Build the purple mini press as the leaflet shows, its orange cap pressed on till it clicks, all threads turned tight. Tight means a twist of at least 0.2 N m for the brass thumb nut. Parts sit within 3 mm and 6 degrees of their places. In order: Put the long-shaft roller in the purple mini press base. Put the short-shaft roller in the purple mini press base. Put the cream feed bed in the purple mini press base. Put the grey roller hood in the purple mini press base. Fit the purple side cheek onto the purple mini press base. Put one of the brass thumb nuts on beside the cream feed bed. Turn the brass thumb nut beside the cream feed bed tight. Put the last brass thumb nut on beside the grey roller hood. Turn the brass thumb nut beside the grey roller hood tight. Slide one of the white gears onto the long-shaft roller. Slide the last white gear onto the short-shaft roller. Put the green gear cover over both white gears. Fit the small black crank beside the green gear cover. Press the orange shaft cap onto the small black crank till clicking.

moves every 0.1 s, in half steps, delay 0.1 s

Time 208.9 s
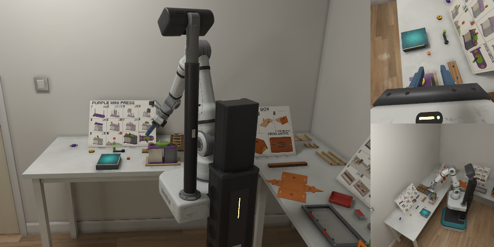C518 R442640646436576507511501599042e508525592

R409548558504520519500
R412552558504518516500
R418552553502514511500
R425548549503512509500
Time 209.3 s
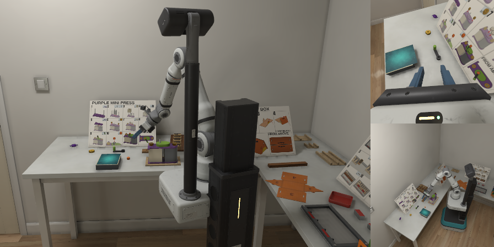C518 R423650658429568517523500597042e494535606

R441544536503510506500
R458540526501506504500
R478532515501504504500
R491522508
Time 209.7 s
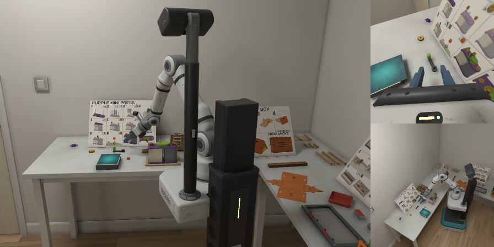C518 R412659665427565521529501596042e485543612

R500512500
hold
hold
hold
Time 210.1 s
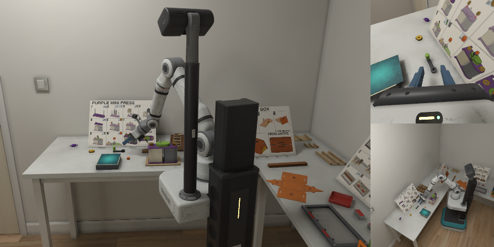C518 R411661665427564522530501596042e484544613

R500500500
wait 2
R493508504500498500500
R486520505
R479538509500498500500
R476548509500498500500
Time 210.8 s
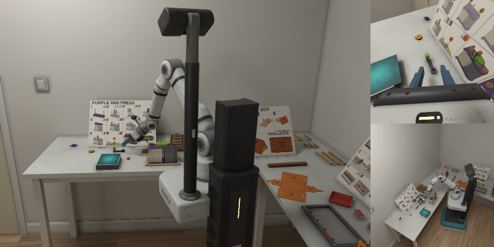C518 R409665667426564521528501596042e482548616

R480550508
R486540505500498500500
R493526501
R497516500
